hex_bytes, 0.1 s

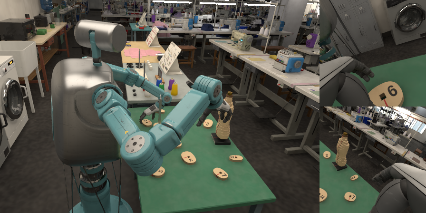R 221 443 757, -13 95 28, 91 0 42, 96, tips 15 -11 123, 21 103 125, 4 104 125. L -54 824 1389, -18 95 26, 84 1 55, 82, tips 15 2 124, 21 -95 126, 4 -95 125. Base. Camera 866, 2 46 89, 100 -4 0

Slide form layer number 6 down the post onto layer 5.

8008008008008008000008008008008008008008008008007E38028507FB7FE80E26D7FF7F3800800812800800814800800800800
